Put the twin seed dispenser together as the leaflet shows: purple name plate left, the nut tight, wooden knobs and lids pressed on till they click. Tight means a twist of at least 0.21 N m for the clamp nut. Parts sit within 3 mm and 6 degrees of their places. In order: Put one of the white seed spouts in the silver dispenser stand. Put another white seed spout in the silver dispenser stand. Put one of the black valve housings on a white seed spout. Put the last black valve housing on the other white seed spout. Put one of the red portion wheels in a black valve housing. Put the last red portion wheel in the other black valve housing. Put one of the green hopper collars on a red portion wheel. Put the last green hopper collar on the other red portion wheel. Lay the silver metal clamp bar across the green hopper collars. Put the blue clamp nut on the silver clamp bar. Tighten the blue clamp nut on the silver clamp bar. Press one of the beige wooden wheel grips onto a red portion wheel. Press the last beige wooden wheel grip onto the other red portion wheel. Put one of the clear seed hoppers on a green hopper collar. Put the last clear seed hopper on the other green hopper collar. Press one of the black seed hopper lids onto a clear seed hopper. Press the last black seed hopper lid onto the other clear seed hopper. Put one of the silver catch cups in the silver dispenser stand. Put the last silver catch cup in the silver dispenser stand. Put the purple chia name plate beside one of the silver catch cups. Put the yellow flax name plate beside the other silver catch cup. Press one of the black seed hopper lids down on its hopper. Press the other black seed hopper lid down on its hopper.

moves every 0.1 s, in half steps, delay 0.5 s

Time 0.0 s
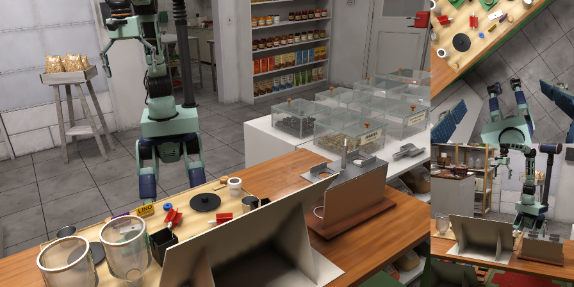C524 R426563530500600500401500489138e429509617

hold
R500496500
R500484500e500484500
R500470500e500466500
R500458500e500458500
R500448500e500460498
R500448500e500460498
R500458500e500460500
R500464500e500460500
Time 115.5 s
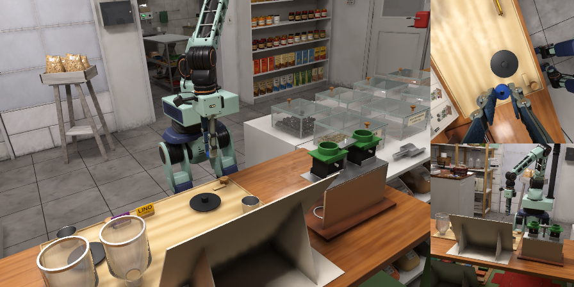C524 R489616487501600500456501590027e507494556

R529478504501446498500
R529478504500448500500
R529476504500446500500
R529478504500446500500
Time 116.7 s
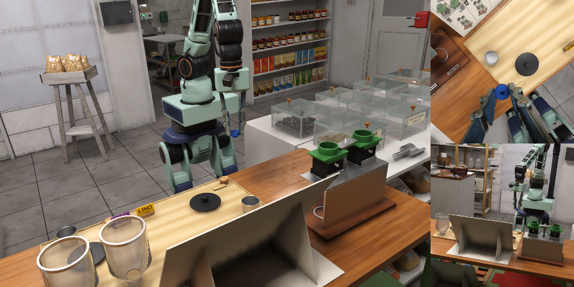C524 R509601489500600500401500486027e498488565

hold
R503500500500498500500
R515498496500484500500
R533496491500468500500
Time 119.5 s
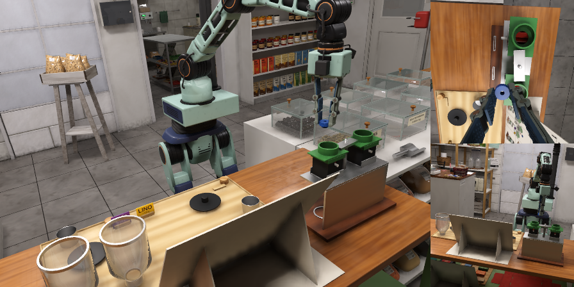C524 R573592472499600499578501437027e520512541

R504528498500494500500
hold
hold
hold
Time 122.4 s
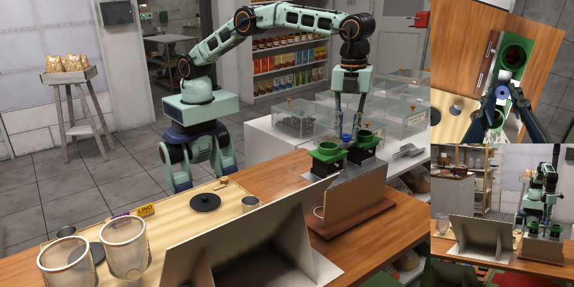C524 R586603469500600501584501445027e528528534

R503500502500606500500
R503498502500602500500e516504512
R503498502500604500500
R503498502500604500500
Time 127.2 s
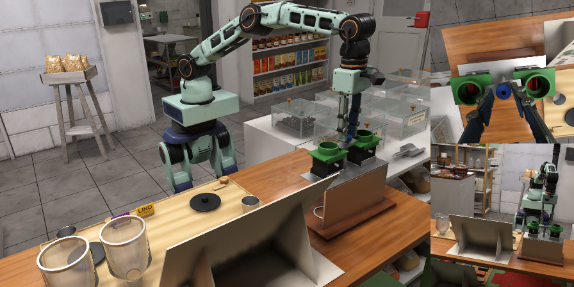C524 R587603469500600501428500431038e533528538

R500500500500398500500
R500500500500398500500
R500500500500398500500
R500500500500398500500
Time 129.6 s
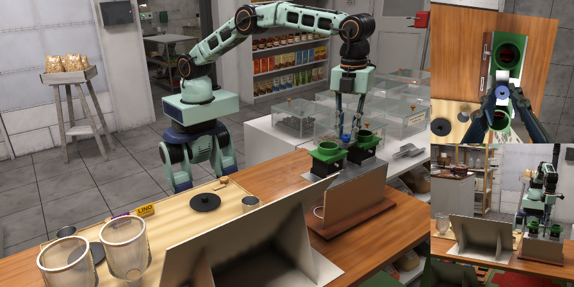C524 R586603469500600501572501431027e529527535

R503498502500602500500
R503498502500604500500
R503498502499602502500
R503498502499602502500
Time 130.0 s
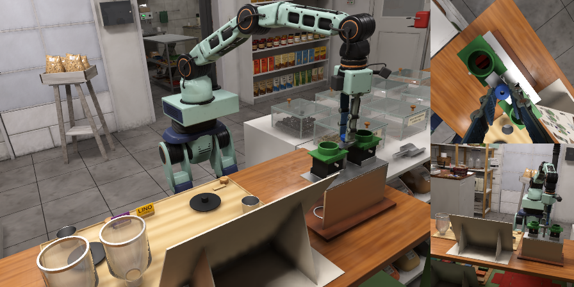C524 R586603469500600501502501400027e530528536

R503498502500602500500
R503498502498604499500
R503498502497600500500e515504513
R505498503499600502500
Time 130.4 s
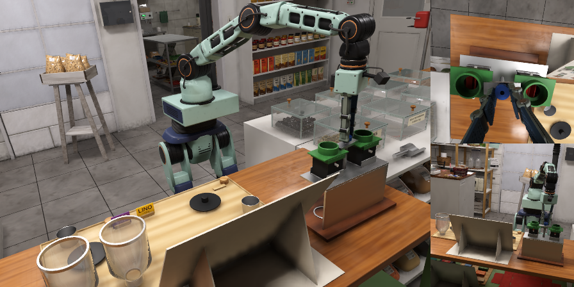C524 R586603469500600501431501428027e532528538

R505498503500602500500
R505498503500602500500
R505498503500600500500
R505498503500602500500
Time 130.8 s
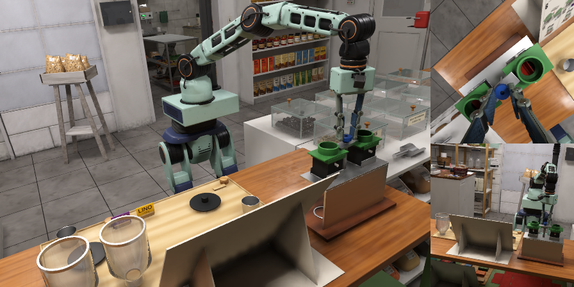C524 R586603469500600501400500499027e534529539

R505498503500602500500
R505498503500602500500
R505498503500600500500
R505498503500602500500
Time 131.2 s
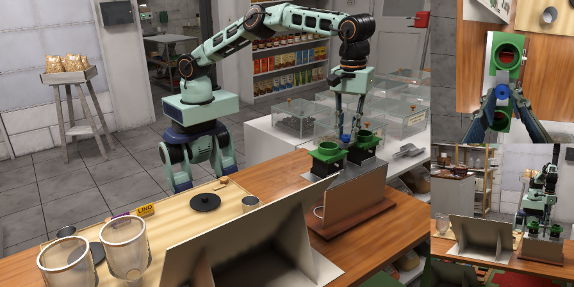C524 R586603469500600501428500570027e536530541

R505498503500602500500e513510506
R505496503500594500500
R505496503500558500500
R505496503500520500500
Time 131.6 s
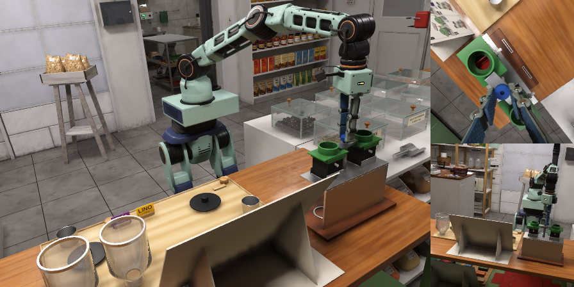C524 R586603469500600501498499600027e538531542

hold
hold
R505496503500498500511
hold
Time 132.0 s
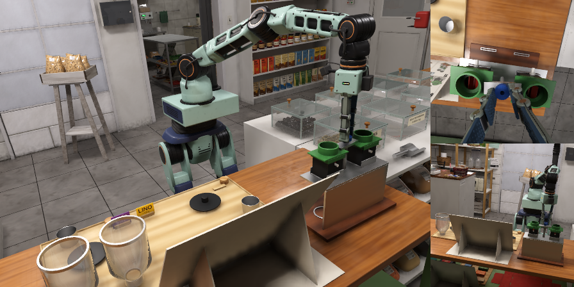C524 R586603469500600501564500577027e540532543

hold
hold
R498502499500492500500
R498502499500456500500
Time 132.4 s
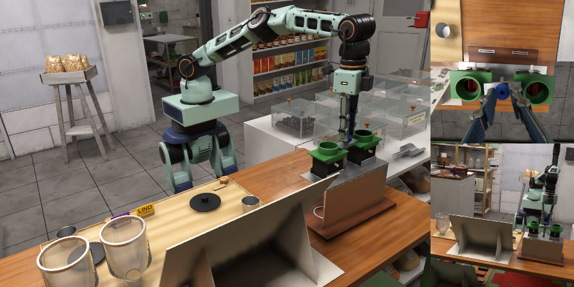C524 R586603469500600500568500574027e540533543

R498502499500418500500
R500500500500400500500
R500500500500398500500
R498500499502398501500
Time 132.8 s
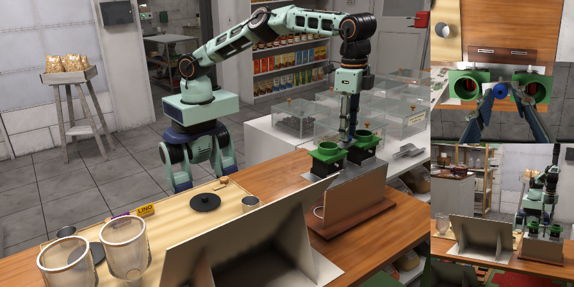C524 R587603469500600500567500575038e540533544

R498500499502398501500
R501500498500398500500e497498498
R500500500500398500500
R499500502500398500500
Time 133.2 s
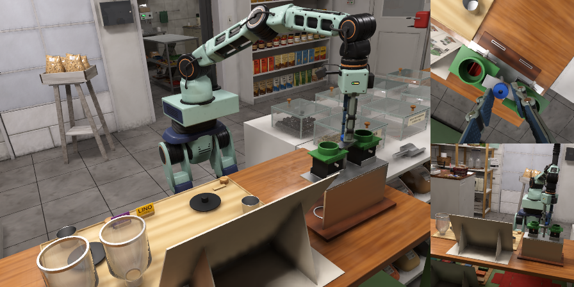C524 R587603469500600500511500599038e539531543

R498500499501398498500
R500500500500398500500
R501500498500398500500
R500500500500398500500
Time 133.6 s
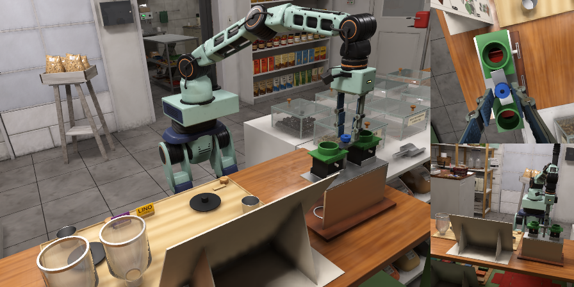C524 R587603469500600500438500579038e537531541

R498500499500398500500
R500500500500398500500
R500500500500396500500
R500500500502398501500
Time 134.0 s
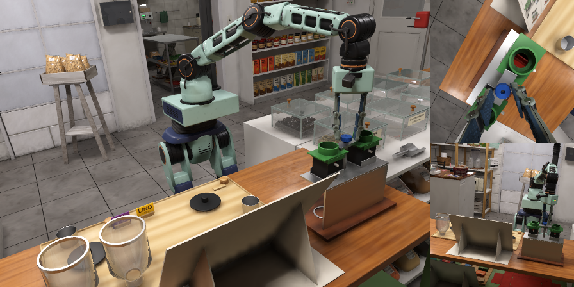C524 R587603469500600500401500511038e535529540

R500500500502398501500e495504497
R500502500500398500500
R500500500500396500500
R500498500500398500500
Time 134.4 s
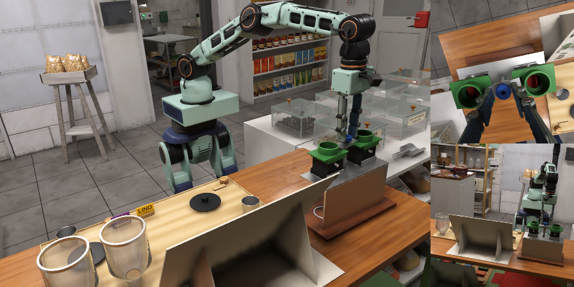C524 R587603469500600500422501438038e533528538

R500500500500400500500
R500500500500398500500
R498500499500398500500
R500500500500400500500
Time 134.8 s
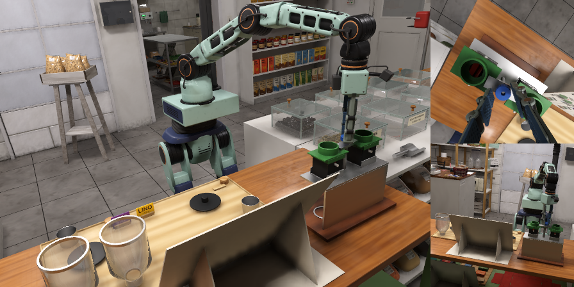C524 R587603469500600501489501401038e532528537

R500500500500398500500
R500500500500396500500
R500500500500404500462
R500500500500440500500
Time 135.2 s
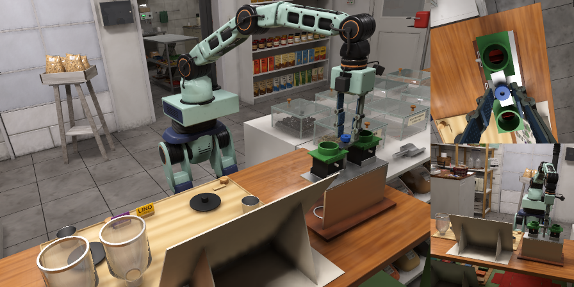C524 R587603469500600500562500422038e529528535

R500500500500482500500
hold
hold
hold
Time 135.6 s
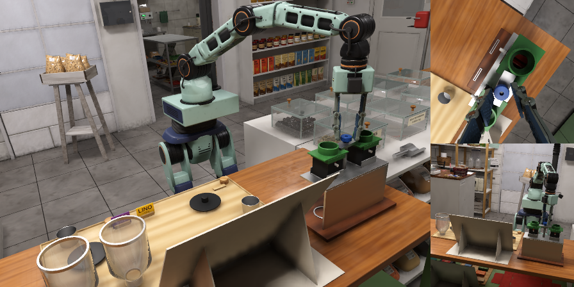C524 R587603469500600500599500488038e527527533

hold
hold
R503500500500544500500
R503500500500586500500
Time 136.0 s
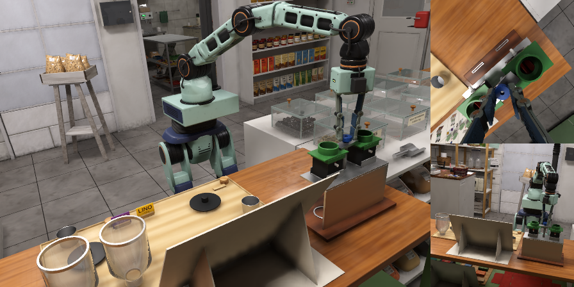C524 R586603469500600500600500505027e526527533

R503500500500600500500
R503500500500604500500e514502515
R503500500498606499500
R502500501500604500500
